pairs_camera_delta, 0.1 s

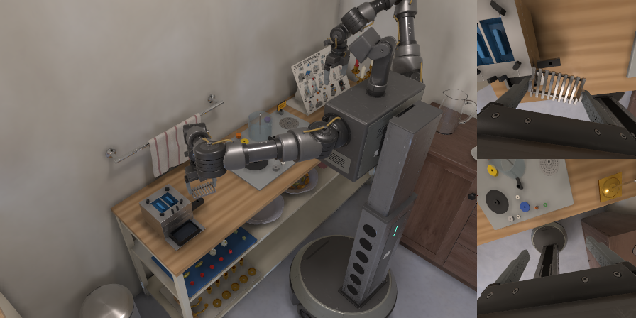R 435 -369 1773, 4 75 66, 76 -45 46, 110. L -152 118 1649, 4 75 67, 92 -29 28, 99. Base. Camera 2094, -4 -75 -66

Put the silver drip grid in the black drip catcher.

L: position x=-32 y=+21 z=-39 rotation rx=-1.0 ry=-5.7 rz=-4.9 grip=-4 | base forward=+0 left=+0 turn_left=+0.0
